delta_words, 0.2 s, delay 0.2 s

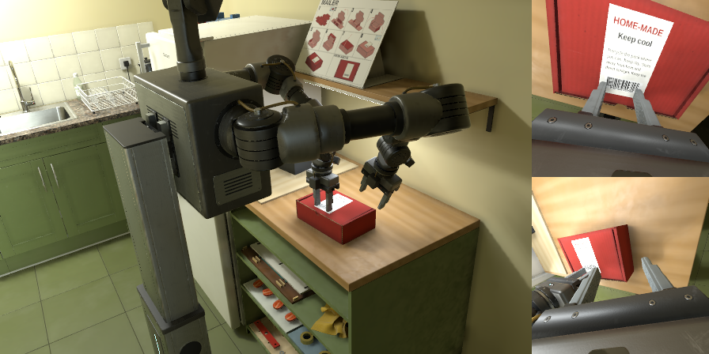R 270 681 1220, -18 90 39, 56 42 -72, 70. L 130 759 1327, 0 100 0, 60 0 -80, 46. Base. Camera 843, -4 43 90, 100 8 0

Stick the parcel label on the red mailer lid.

R down 1 L up 5 tipaway 0 B500500500
